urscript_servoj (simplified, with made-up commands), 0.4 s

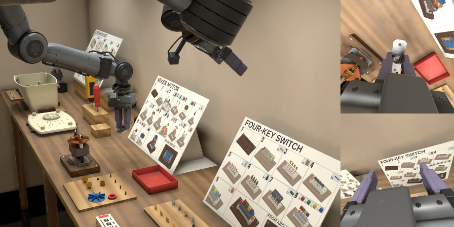R joints 28 62 -46 132 -56 -71 137, 471 -281 476, 74 -15 -65, -28 -95 -10, 94. L joints 19 5 0 56 -17 -74 40, 516 268 152, 0 0 -100, 42 -91 0, 23. Torso joints 754. Base. Camera -417 -1061 720, 63 72 -31, 75 -66 0
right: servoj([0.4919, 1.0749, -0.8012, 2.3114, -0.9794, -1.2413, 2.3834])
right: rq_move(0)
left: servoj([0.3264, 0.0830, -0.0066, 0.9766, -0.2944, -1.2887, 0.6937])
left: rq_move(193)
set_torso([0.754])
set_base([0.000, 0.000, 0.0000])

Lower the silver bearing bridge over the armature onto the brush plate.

right: servoj([0.4917, 1.0746, -0.8010, 2.3115, -0.9804, -1.2424, 2.3840])
left: servoj([0.0667, 0.0363, 0.1542, 1.3806, -0.1822, -1.4501, 0.8810])
left: rq_move(223)
set_base([0.000, 0.000, 0.0002])
